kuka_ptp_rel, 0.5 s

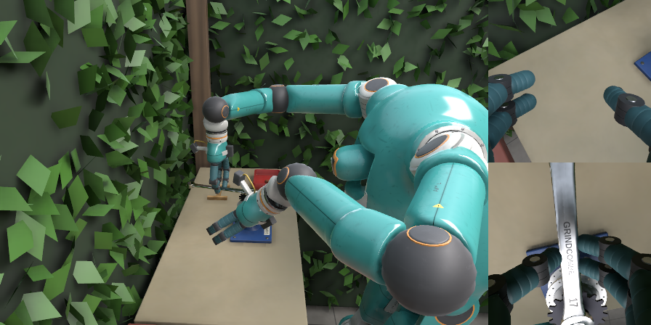R joints 83 50 -60 94 -97 98 -18, 496 -153 136, 0 -3 -100, -20 -98 3, 12, tips 0 -15 145, 12 14 147, -12 14 146. L joints 62 84 -53 141 -128 48 -41, 438 153 189, 58 -45 -68, -61 -79 0, 59, tips 0 39 145, 12 -38 146, -12 -38 147. Torso joints 469. Base. Camera 355 895 652, 6 -92 -39, -100 -6 -1

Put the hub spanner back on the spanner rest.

R: PTP_REL {A1 0.38, A2 -0.57, A3 -0.13, A4 -1.61, A5 -0.11, A6 -0.04, A7 -0.96}
R: GRIP(0.0)
L: PTP_REL {A1 0.02, A2 -0.05, A3 -0.03, A4 -0.07, A5 0.03, A6 0.00, A7 -0.05}
L: GRIP(59.7)
